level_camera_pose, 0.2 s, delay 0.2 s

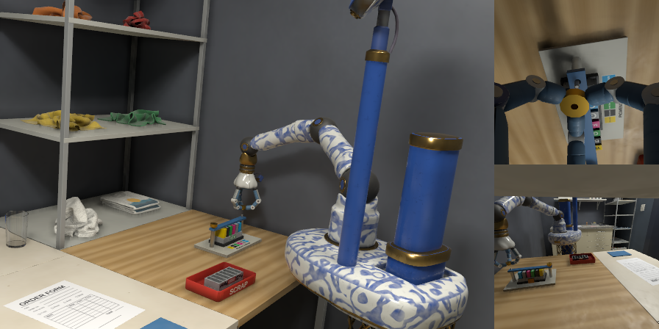R 43 569 2001, 0 100 0, 35 0 -94, 21, tips 0 -20 132, 15 9 131, -15 8 131. Base. Camera 687, 2 19 98, 99 -10 0
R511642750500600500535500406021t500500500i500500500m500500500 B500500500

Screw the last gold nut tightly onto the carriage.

R511646750500600499559499419006t500504498i496496498m504497497
